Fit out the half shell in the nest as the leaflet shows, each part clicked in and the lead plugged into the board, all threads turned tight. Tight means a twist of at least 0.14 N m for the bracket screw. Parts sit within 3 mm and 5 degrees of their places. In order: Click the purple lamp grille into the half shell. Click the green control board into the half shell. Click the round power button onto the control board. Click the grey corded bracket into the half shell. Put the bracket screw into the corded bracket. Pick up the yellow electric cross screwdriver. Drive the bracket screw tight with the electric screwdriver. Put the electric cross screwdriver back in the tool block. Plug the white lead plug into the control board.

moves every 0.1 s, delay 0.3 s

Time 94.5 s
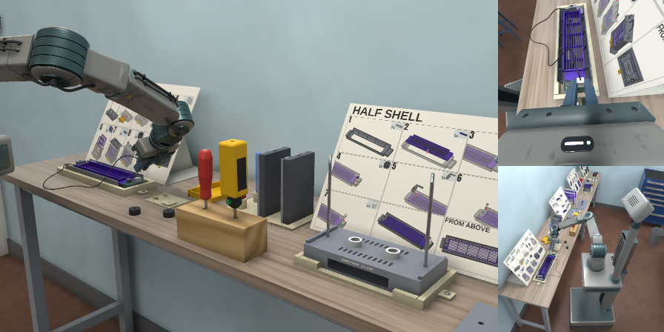C515 R425593594446567550567500574013e412512503

R497504501e501496504
R497504501e501496504
R498504501e501496504
R499504501e501495505
R499504501500501500500
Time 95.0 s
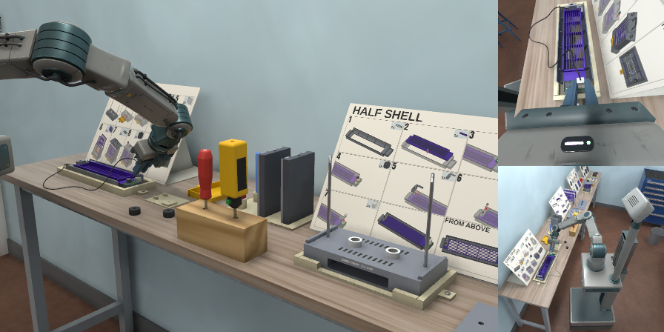C515 R424595595445567550567500574013e412509505

R500504500
R500503500
R500504500
R500504500
R500505500
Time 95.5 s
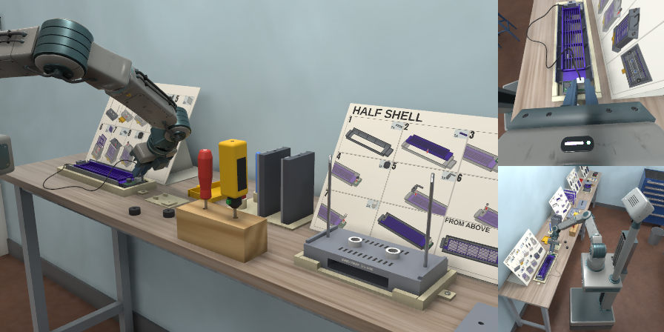C515 R424596595446567550568500573013e413509507

R500506500
R500507500
R500507500
R500505500
R500504500
